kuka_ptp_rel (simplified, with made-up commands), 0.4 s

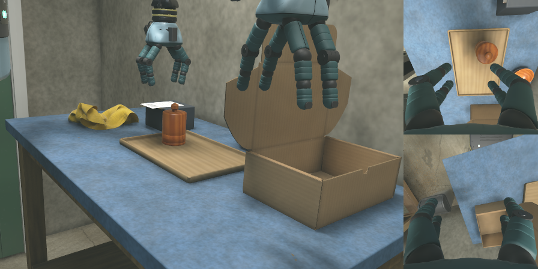R joints 99 55 -87 111 -81 98 146, 439 -210 233, 0 0 -100, 0 100 0, 112, tips 19 -66 131, 19 66 131, -19 66 131, -19 -66 131. L joints 104 65 -102 108 -85 89 53, 455 289 183, 1 1 -100, 98 18 1, 67, tips 19 41 131, 19 -41 131, -19 -42 131, -19 41 131. Torso joints 690. Base. Camera 145 -595 294, 42 87 -26, 91 -42 5

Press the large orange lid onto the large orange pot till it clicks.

L: PTP_REL {A1 0.39, A2 0.52, A3 0.54, A4 1.97, A5 0.37, A6 0.66, A7 1.51}
L: GRIP(66.6)
